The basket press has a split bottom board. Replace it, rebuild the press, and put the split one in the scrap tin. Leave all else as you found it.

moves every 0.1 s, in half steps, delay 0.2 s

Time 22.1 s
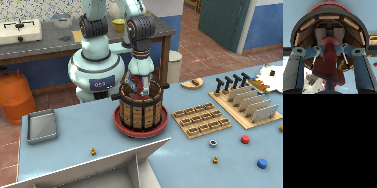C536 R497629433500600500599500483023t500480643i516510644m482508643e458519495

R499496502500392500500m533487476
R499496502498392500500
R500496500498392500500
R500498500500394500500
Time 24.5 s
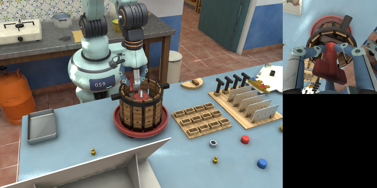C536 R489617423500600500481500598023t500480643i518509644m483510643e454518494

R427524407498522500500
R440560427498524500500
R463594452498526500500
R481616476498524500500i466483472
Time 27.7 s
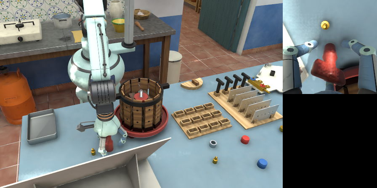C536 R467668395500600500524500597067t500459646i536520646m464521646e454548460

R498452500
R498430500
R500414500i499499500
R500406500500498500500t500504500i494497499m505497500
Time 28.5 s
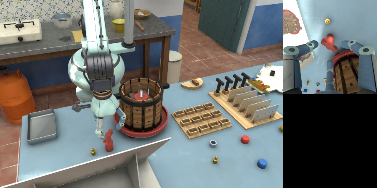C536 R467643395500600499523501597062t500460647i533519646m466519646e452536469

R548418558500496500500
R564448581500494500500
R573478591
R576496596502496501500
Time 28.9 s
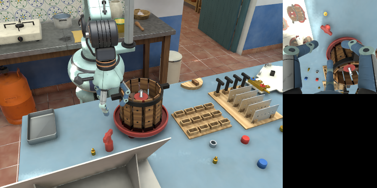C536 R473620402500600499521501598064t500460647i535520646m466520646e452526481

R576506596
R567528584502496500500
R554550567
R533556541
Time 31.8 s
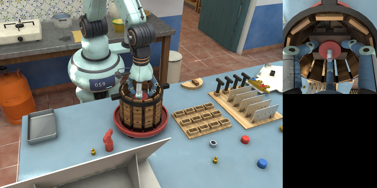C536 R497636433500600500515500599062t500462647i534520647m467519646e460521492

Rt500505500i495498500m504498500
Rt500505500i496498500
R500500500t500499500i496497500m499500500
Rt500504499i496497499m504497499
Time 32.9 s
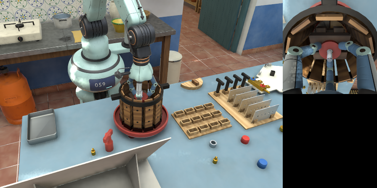C536 R497636433500600500515500599048t500469646i528516646m471517646e460521492

R500460500
R500460500
R500458500
R493450498500504500500
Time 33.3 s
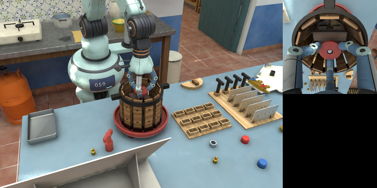C536 R497627433500600500515500599048t500469646i528516646m471517646e458519495

R481444488500512500500
R445462471500522500500
R411488453502528500500
R394506441502530500500
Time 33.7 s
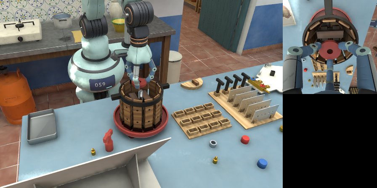C536 R494617431500600499522500598048t500469646i527516646m471517646e455516499

R389516438500530502500
R388522440499530502500
R389522440499530502500
R387522438499530502500
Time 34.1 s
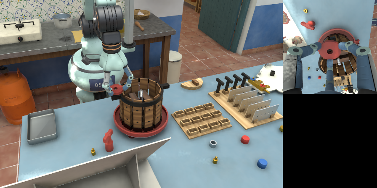C536 R471618419501600501543499590048t500469646i527516646m471517646e450517495

R387522438498530500500
R389522440498530500500
R390526442500530502500
R397546444500534502500
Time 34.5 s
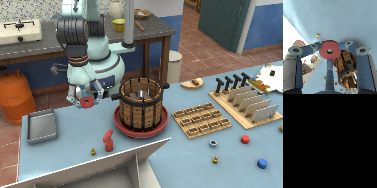C536 R446623405501600500562499578048t500469646i527516646m471517646e443522485

R411568453499536502500
R440596466499536502500
R468614481498534500500
R488620493498530500500
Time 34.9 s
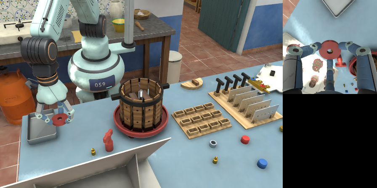C536 R425635394500600501580499559048t500469646i527516646m471517646e435531472

R498612499499526502500
R502588500499520502500
R502560501498514500500
R502530501i476488490m524485489
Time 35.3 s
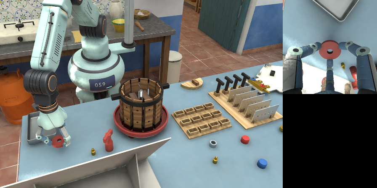C536 R423660393500600501591500541048t500469646i527516646m471517646e432542462

R502508501500502500500
hold
R500500500
hold
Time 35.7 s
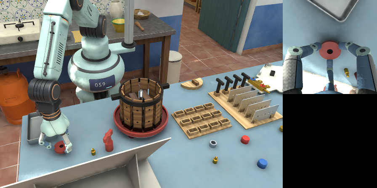C536 R423665393500600500593500536048t500469646i527516646m471516646e432546459

hold
R500506500
R500514500
R500518502
R500514502
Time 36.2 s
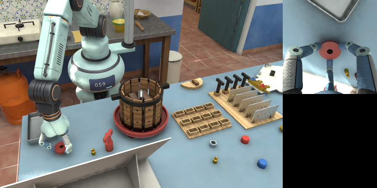C536 R423667393500600500593500536048t500469646i527516646m471516646e432547458

R502508500
R502502500
hold
hold
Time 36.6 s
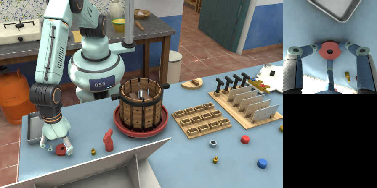C536 R423669393500600500593500536048t500469646i527516646m471516646e432549457

Rt500510497i488493496m513493496
Rt500501500i499500500m501500500
Rt500498500i502501500m498501500
Rt500496500i503502500m497502500
Rt500494500i505503500m496502500
Rt500494500i505503500m496503500
Rt500496500i506503500m497502500
Rt500499500
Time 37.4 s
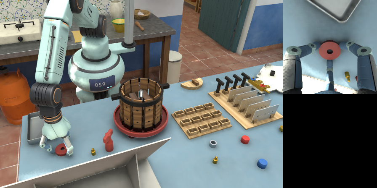C536 R423669393500600500593500537056t500464646i530518646m468518646e432548457

Ri504501500
R500498500i503501501
R500482500t500487500i515507500m487508500
R500456500t500475500i522512500m478513500
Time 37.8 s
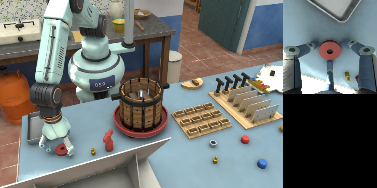C536 R423669393500600500593500537064t500461646i535520646m465520646e432548457

R505424503500496500500t500464500i528516500m470518500
R515396509500488500500t500468500i525515500m474515500
R536386520500482500500t500479499m482510499
R563396535500482500500t500492499
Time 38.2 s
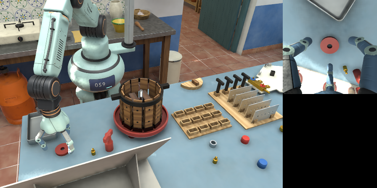C536 R424660393500600500593500538108t500438647i555531647m447531647e433543461

R589414547502480500500t500498500
R605434556502482500500
R612444560502484500500
R615448563502482500500
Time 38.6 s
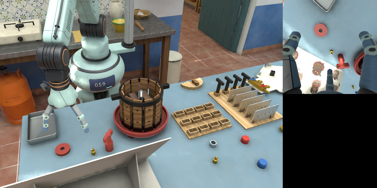C536 R436637400500600499587501550142t500418647i571541647m429541646e439529475

R615450561502482500500
R615450561501484498500
R615450561501484498500
R615448563502482500500
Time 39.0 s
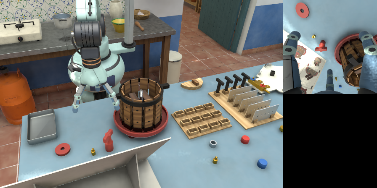C536 R461625413499600499579501561142t500418647i571541647m428541646e447520488

R613462562502482500500
R608488559501480498500
R586514544503480497500
R550538524504486499500
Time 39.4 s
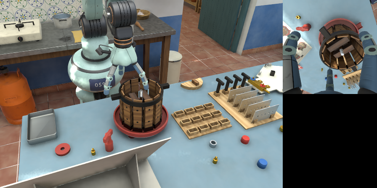C536 R485615426499600499571501570142t500418647i571541647m428541646e452516499

R519540510502492500500
R505522503
hold
R500500500500500498500
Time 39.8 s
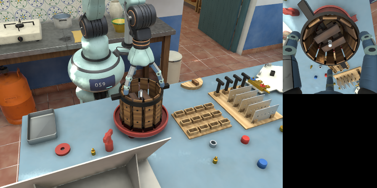C536 R497621433499600500563500578142t500418647i571541647m428541646e456517498

hold
hold
Rt500499499i502501499m499501500
Rt500491495i508505495m493504496
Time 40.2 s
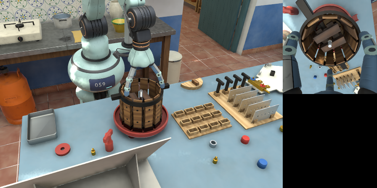C536 R497621433500600500563500578142t500418647i571541647m428541646e456517498

Rt500482488i517510489m484509490
Rt500476483i521513484m479512484
Rt500481484i518511485m482511485
Rt500489490
hold
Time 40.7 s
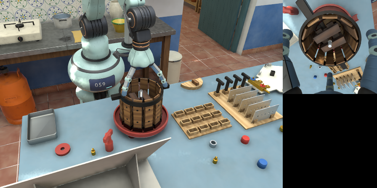C536 R497621433500600500563500578142t500402637i585549638m416549639e456517498

Rm498501498
hold
R500512500t500502501i498498502m502498502
R500530500t500505504i494496506m506496506
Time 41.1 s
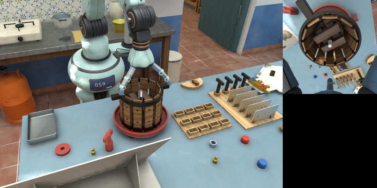C536 R497621433500600500563500578142t500391627i594554630m406555630e456517498

R500542500500498500500t500502502i497498503m503498503
R500544500i501501499m500500499
R500534500i503502497
R500516500
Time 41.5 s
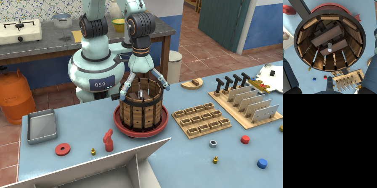C536 R497628433500600500562500578142t500394630i590552634m410552633e458518496

Rm498501499
hold
Rt500513510i490494507m511494508
Rt500511509i489494508m511494508
Rt500513510i490494507
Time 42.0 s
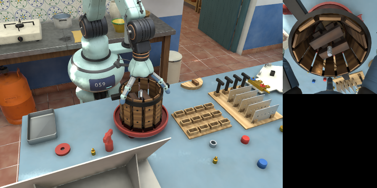C536 R497631433500600500562500578142t500394629i593554631m408553631e459520494

Rt500510507i492495506
Rt500504502i492495505m509494506
Rt500517506i474485511m528483512
Rt500531509i456474512m547472513
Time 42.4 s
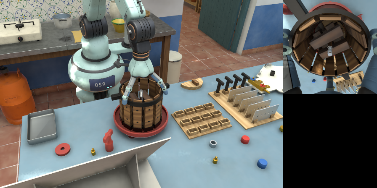C536 R497631433500600500562500578142t500405639i584548638m415549637e459519494

Rt500537510i449471510m554469511
hold
hold
R500486500
R500470500
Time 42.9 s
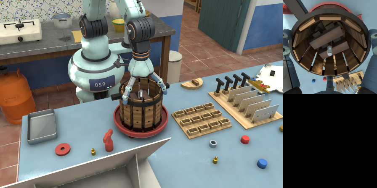C536 R497631433500600500562500579142t500407639i581546639m418548638e459519494

R500456500
R494448500500502500500
R473448499500514500500
R443450494500526500500
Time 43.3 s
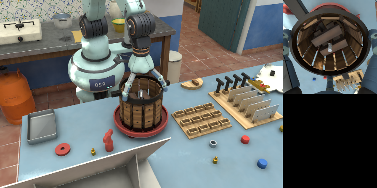C536 R497626433500600500562500578142t500407639i581547639m418548638e457518496

R405470491500534500500
R380490490500536500500
R369502488500536502500
R369508488500536502500
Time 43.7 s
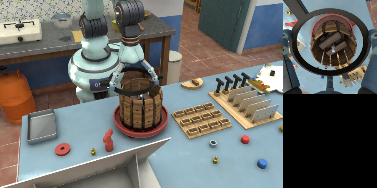C536 R489617432500600500572500570142t500407639i581547639m418548638e451514502

R369518490500538502500m553468510
R376532491500540502500
R401564492500544502500
R432596493499544502500
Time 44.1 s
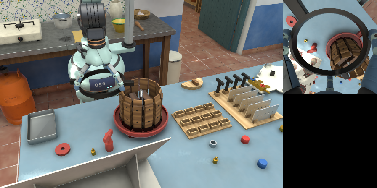C536 R460618430501600500588499547142t500407639i581547639m418548638e444513504

R464618495499542502500
R487626499500538502500i451473510m553469510
R498626500500536502500
R502616500499532502500
